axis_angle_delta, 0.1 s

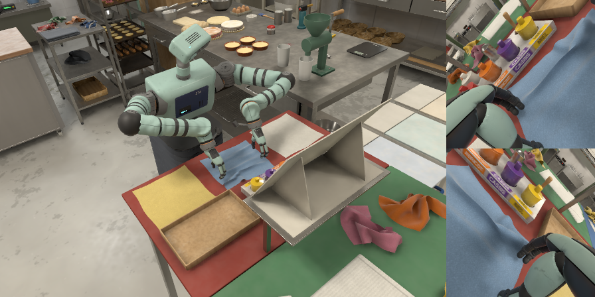R 490 -114 871, -12 1 -99, 99 -6 -12, 54, tips 13 7 104, 18 73 105, 3 74 105. L 504 101 872, -12 0 -99, -99 6 12, 54, tips 13 -7 104, 18 -73 105, 3 -74 105. Base. Camera 1391 -662 1828, -66 43 -62, 59 80 -7

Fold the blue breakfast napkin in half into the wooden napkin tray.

right position: -0.8 0.0 -0.4; rotation: -0.10 -0.99 -0.09 5.5; gripper: 4.1; thumb: 0.0 0.4 0.0; index: 0.0 -0.6 0.0; middle: 0.0 -1.1 0.0
left position: -0.8 0.0 -0.4; rotation: 0.00 -0.99 -0.10 5.0; gripper: 4.2; thumb: 0.0 -0.5 0.0; index: 0.0 0.5 0.0; middle: 0.0 1.0 0.0
base: 0.0 0.0 0.0
